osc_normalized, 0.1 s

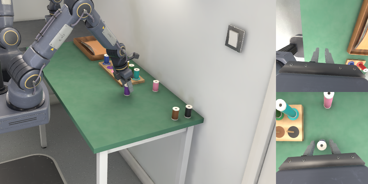R 547 -158 821, 34 4 -94, 10 -100 -1, 50. L 351 349 932, 0 0 -100, 100 0 0, 20. Base. Camera -163 -1472 1617, 44 76 -48, 88 -48 6

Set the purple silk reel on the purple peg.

[0.004, 0.005, -0.021, 0.000, 0.000, 0.000, 0.09, 0.000, 0.000, 0.000, 0.000, 0.000, 0.000, 0.64, 0.000, 0.000, 0.000]
